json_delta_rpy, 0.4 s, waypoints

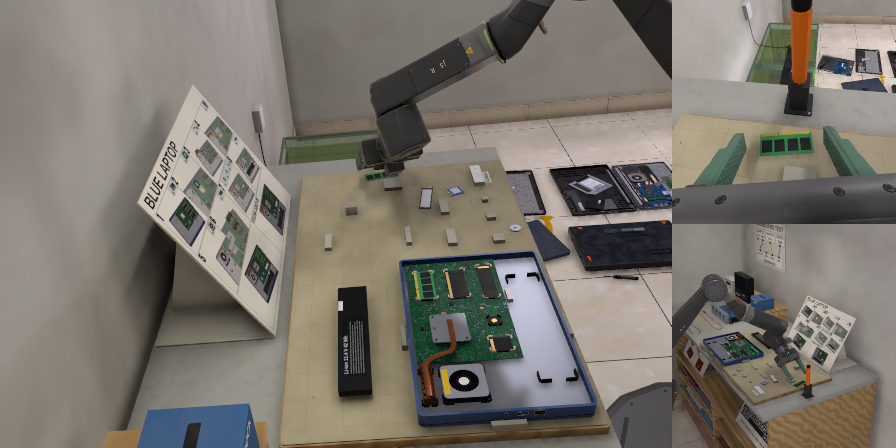R 744 34 61, 49 -61 -63, -78 -63 0, 81. Base. Camera 226 1138 724, 42 -72 -55, -89 -44 -10

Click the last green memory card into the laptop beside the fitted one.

{"arm": {"position": {"x": 8.8, "y": -12.2, "z": -26.9}, "rotation": {"roll": 0.1, "pitch": 0.1, "yaw": -0.6}}, "base": {"forward": -0.1, "left": 0.1, "turn_left": 0.0}}
